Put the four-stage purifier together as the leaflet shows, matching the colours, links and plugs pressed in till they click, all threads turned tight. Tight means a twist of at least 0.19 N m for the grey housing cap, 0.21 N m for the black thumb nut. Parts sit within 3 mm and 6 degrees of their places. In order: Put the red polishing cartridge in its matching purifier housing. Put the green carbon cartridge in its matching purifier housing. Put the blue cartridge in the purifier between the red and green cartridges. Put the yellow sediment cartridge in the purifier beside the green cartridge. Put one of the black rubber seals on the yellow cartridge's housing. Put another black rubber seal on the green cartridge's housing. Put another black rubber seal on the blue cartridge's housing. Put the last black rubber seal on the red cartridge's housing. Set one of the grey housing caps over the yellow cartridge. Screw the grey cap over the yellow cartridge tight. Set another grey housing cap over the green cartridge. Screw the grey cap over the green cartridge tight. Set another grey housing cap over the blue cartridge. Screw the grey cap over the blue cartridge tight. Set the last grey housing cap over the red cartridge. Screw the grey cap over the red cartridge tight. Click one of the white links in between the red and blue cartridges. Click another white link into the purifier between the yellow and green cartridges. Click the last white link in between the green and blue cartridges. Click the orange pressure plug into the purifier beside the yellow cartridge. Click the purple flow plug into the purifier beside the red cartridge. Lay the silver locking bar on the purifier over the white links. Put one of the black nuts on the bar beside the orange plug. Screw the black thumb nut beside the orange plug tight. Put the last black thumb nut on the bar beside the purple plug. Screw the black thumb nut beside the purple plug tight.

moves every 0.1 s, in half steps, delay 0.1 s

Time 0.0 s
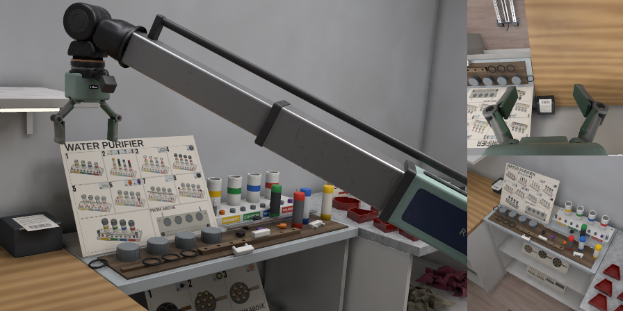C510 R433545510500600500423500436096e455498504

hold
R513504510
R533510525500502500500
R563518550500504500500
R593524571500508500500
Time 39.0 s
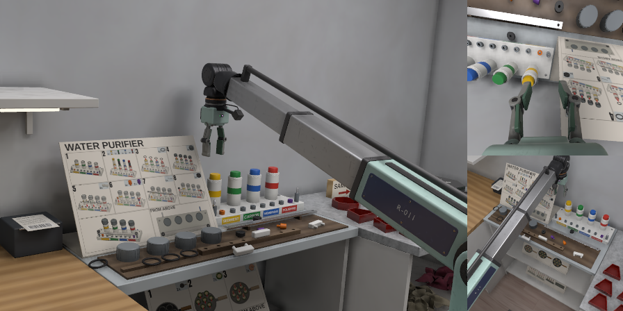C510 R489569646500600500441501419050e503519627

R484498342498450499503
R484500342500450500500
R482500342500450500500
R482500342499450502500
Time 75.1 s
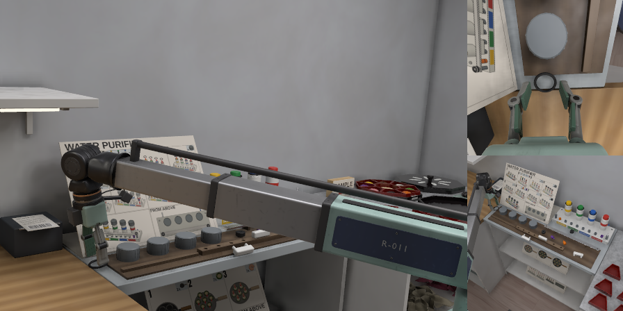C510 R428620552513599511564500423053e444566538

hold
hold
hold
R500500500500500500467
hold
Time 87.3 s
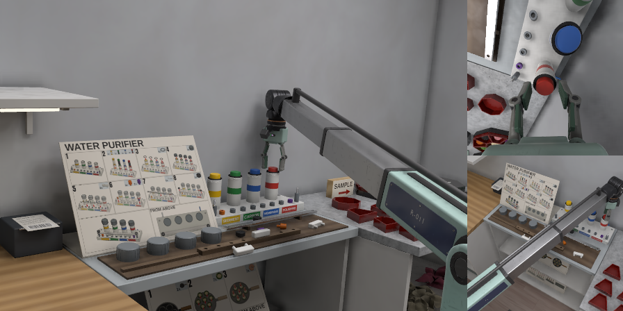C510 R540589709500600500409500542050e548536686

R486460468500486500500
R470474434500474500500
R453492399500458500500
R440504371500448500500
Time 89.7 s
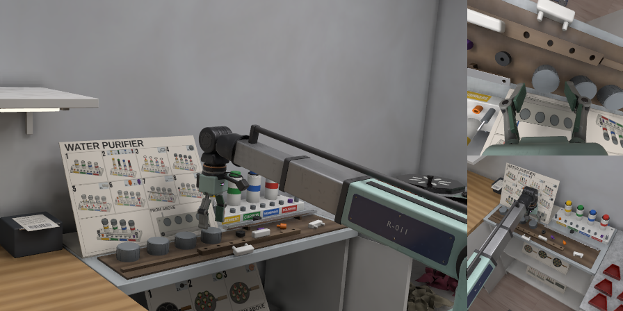C510 R493611605500600501450500414070e510557587

hold
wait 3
R503516499
R503532499
R503542499
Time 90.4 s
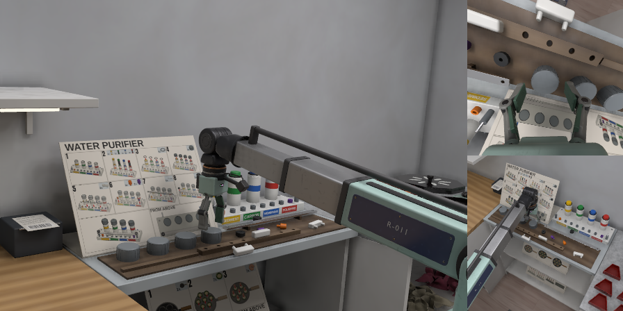C510 R493613605500600500450500414070e510559587

R500540500
R500526500
R500514500
hold
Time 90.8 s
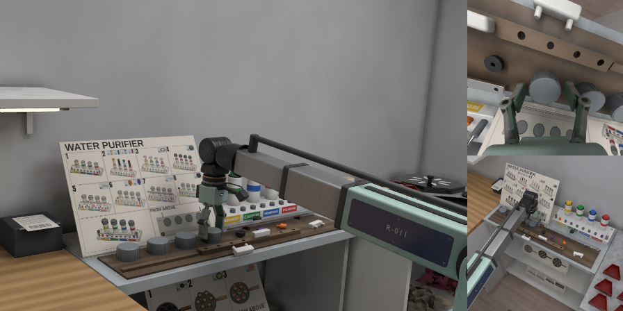C510 R493618605500600500450500414070e510564587

hold
R500500500498500499460
R500500500498500499460
R500500500500500500460
R500500500500500500460
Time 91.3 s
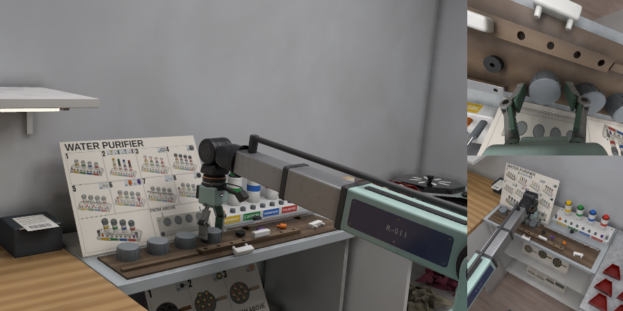C510 R493618605500600500450500414056e510564587

R500502500500500500490
R500500500500500500490
R500500500500500500490
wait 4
R499482502
R500458504500496500500
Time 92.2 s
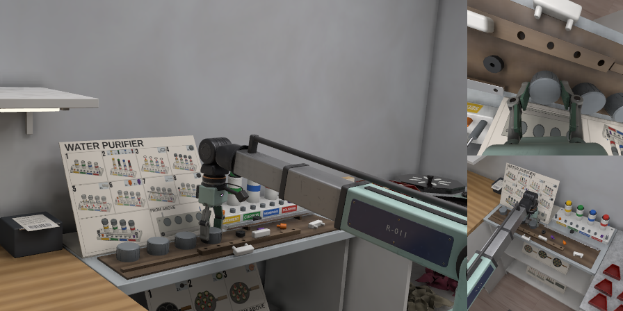C510 R493618605500600500450500414054e510564587

R499424517500486500500
R499398532500476500500
R499378548500466500500
R499366556500462500500
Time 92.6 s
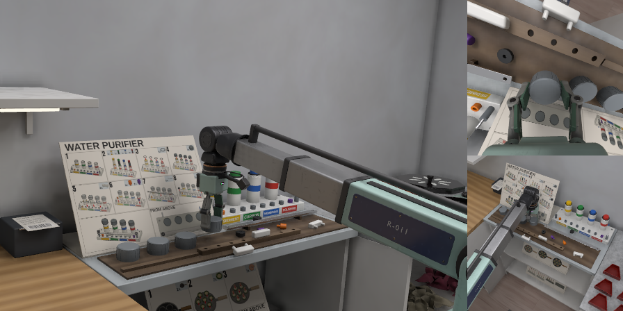C510 R493605608500600500457500410054e510550592

R500364565500454500500
R498368575500448500500
R497394597500432500500
R498422619500416500500
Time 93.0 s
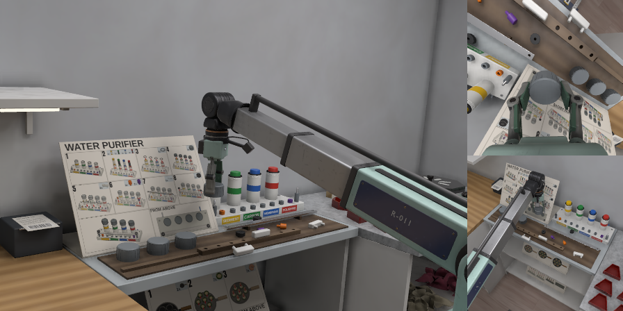C510 R492583619500600500483500401054e508531604

R496458638500402500500
R496482649500396500500
R497502652502394501500
R499512648502396501500
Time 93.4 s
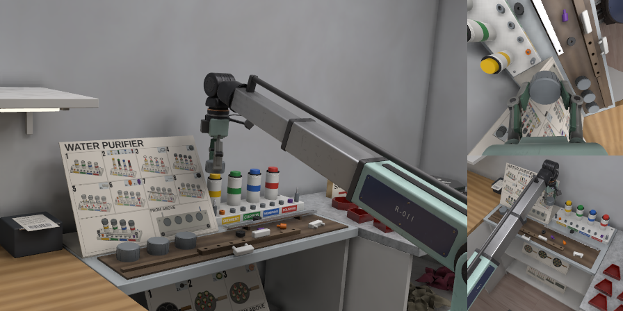C510 R492576642500600499537499407054e507526626

R497520632502406501500
R498522610503420499500
R498520580503442499500
R501514553502462501500
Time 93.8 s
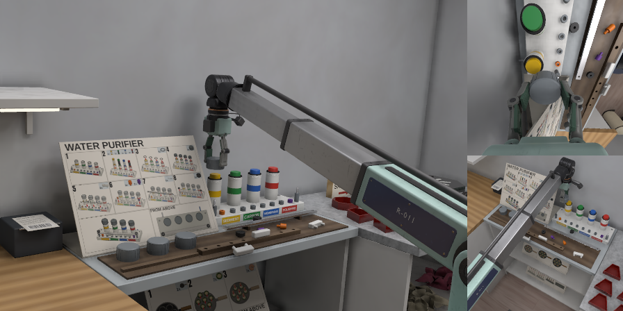C510 R491579663500600500578500438054e505528645

R501508529500480500500
R500504511500490500500
hold
hold
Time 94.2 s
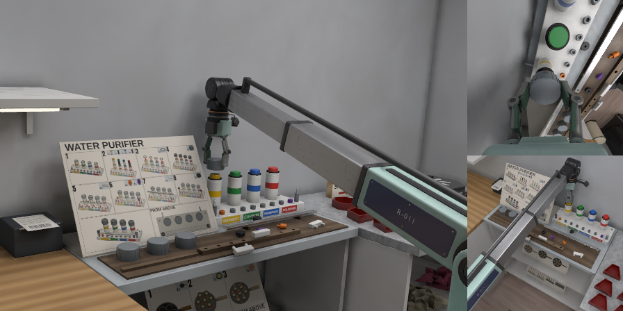C510 R491580668500600500586500448054e505529648

hold
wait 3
R498514499
R498530499
R498538499
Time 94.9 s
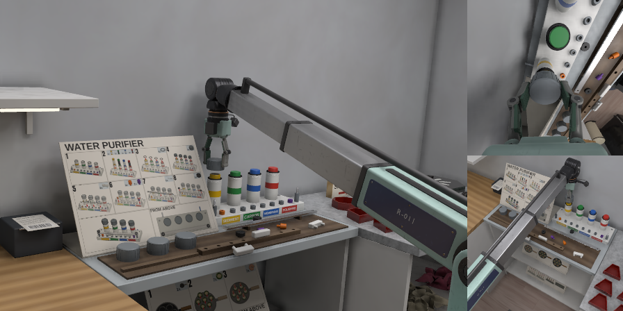C510 R491581668500600500586500449054e505531648

R500536500
R500526500
R499520502
R499514502
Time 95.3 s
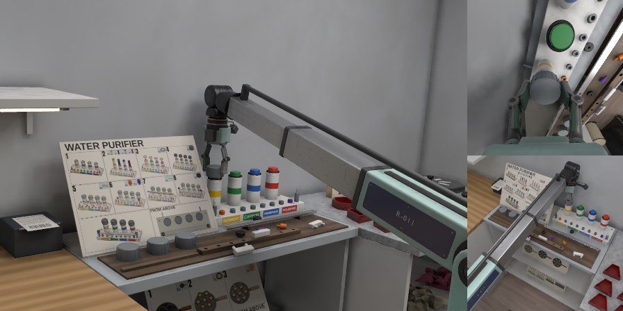C510 R491587668500600500586500448054e505535648

R500512500
R500508500
hold
hold
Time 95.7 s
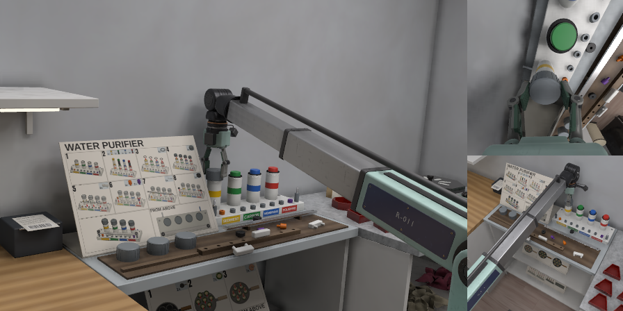C510 R491589668500600500586500449054e505537648

hold
R500502500500544500500
R500502500500588500500
R500502500500622500500
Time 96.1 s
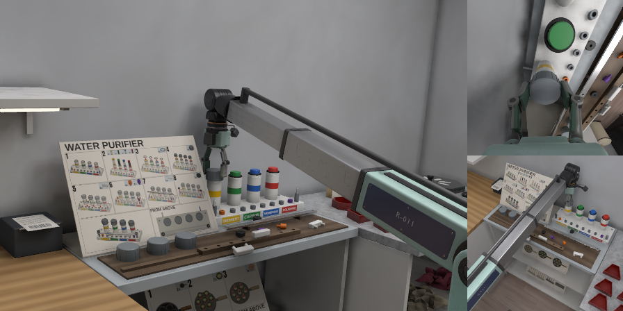C510 R491589668500600500574500433054e505537648

R500502500500634500500
R500502500500636500500
R500502500500638500500
R500502500500638500500
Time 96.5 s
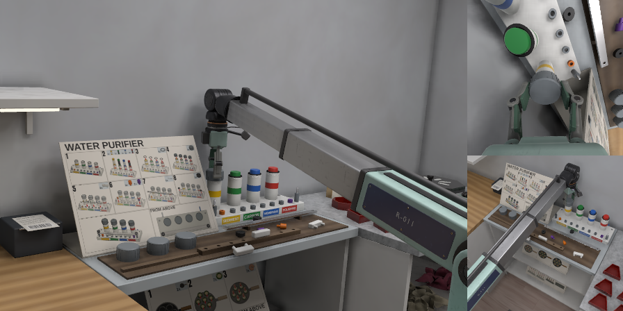C510 R491589668500600500507500400054e505537648

R500502500500638500500
R500502500500638500500
R500502500500638500500
R500502500500638500500
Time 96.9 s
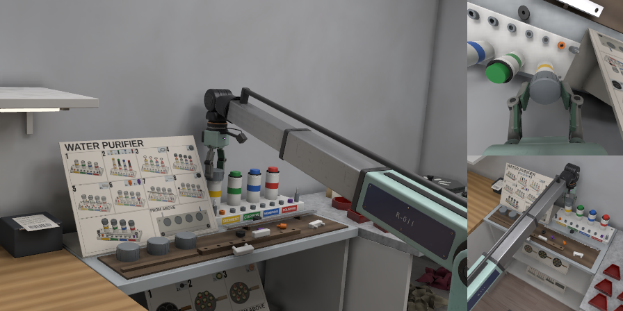C510 R491589668500600500434500425054e505537648

R500502500500638500500
R500502500500638500500
R500502500500630500500
R500502500500594500500
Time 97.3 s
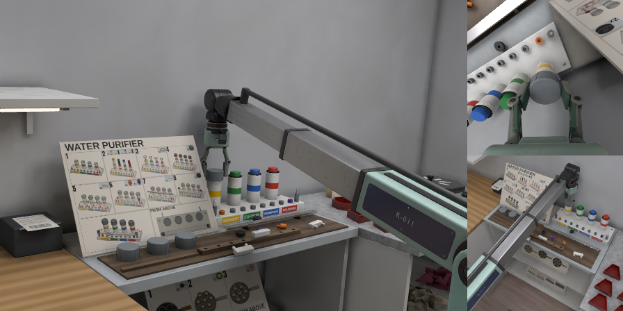C510 R491589668500600500400500494054e505537648

R500502500500552500510
hold
R500502500500500500500
R500500500500458500500
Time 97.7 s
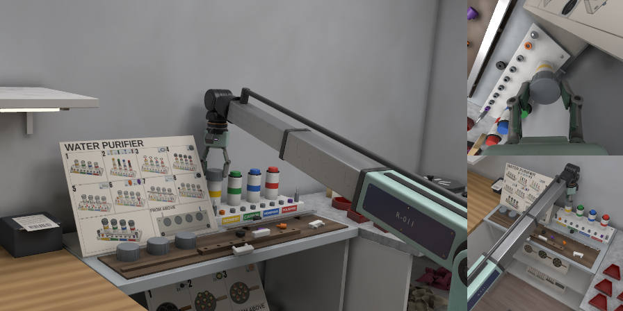C510 R491589668500600500401500516065e505537648

R500496500500414500500
R500496500500380500500
R500498500500368500500
R500500500500364500500
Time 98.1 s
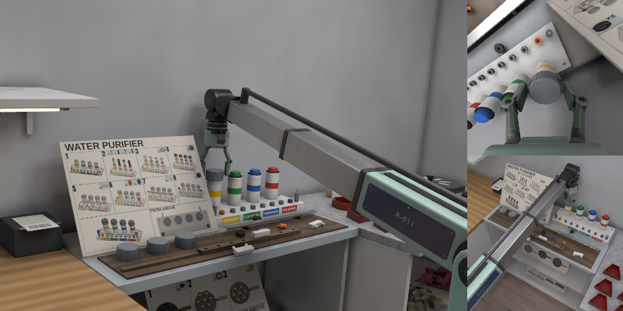C510 R491589668500600500408500460064e505537648

R500500500500362500500
R498500499500362500500
R498500499500362500500
R500500500500364500500
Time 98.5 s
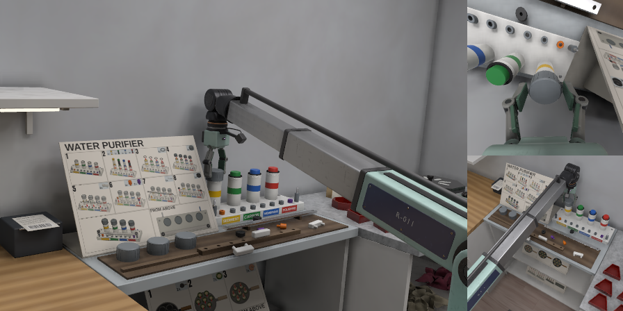C510 R491589668500600500463500407064e505537648

R500500500500364500500
R500500500500364500500
R500500500500362500500
R500500500500362500500
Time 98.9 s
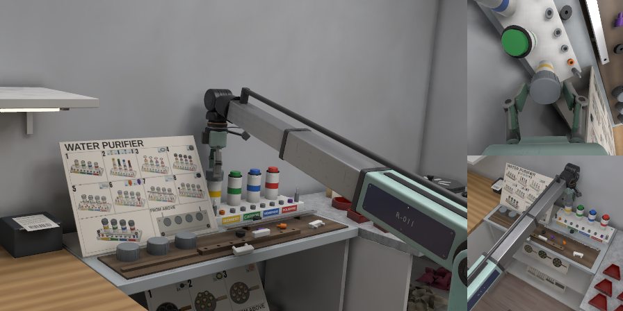C510 R491589668500600500540500408064e505537648

R500500500500370500500
R500500500500406500500
hold
hold
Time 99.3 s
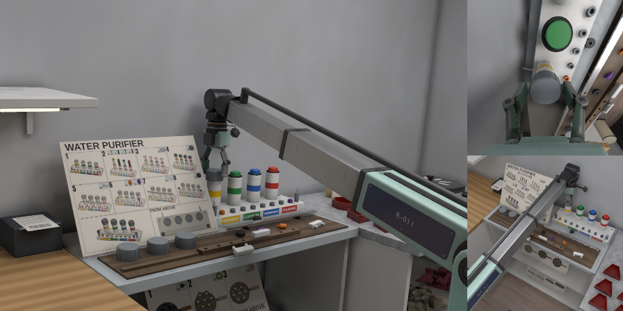C510 R491589668500600500584500446064e505537648

hold
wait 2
R500500500500498500460
R500500500500504500460
R500500500500542500460
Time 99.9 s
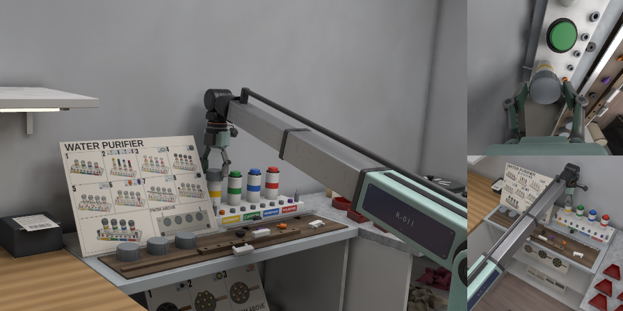C510 R491589668500600500585500448063e505537648

R500500500500586500460
R500500500500618500490
R500500500500632500490
R500500500500636500490
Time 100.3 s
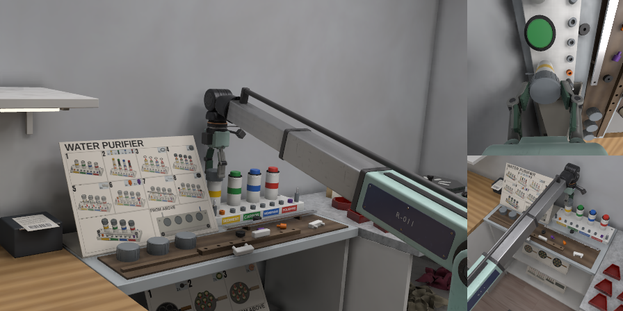C510 R491589668500600500544500410055e505537648

R500500500500638500500
R500500500500638500500
R500500500500638500500
R500500500500638500500
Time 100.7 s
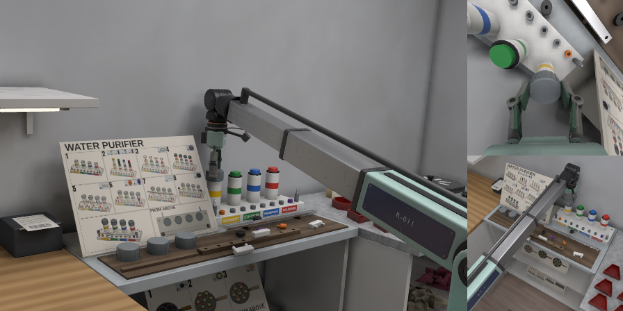C510 R491589668500600500468500405055e505537648

R500500500500638500500
R500500500500638500500
R500500500500638500500
R500500500500638500500
